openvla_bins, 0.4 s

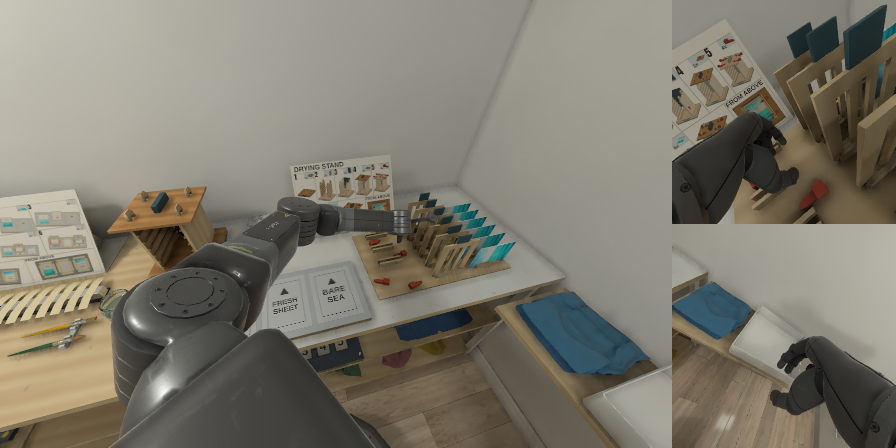R 521 312 266, 0 74 67, 98 -12 13, 34, tips 14 22 125, 23 71 125, 6 71 126, -10 40 66, -21 39 60. L 235 41 861, 21 64 73, 4 75 -66, 25, tips 15 -20 124, 15 -75 125, 6 -43 74, -10 -40 66, -21 -39 60. Base. Head 46 42. Camera 675, 0 -75 -67

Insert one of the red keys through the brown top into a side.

128 128 128 128 128 128 91 128 128 128 128 128 128 128 128 128 128 128 128 128 128 128 144 150 107 108 97 106 67 128 128 128 128 128 128 128 128 128 128 128 128 128 128 128 128 128 128 128 128
